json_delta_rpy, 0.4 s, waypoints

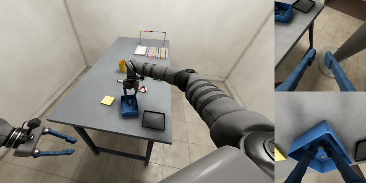R 589 -179 29, -28 22 -93, -64 -77 1, 17. L 369 157 133, -19 -70 -69, -97 26 0, 26. Camera 96 -32 630, 66 -28 -70, -39 -92 0

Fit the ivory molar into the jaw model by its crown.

{"right": {"position": {"x": 1.2, "y": -0.5, "z": 1.1}, "rotation": {"roll": -18.8, "pitch": -21.8, "yaw": 3.7}}, "left": {"position": {"x": 0.1, "y": 0.0, "z": -0.1}}}
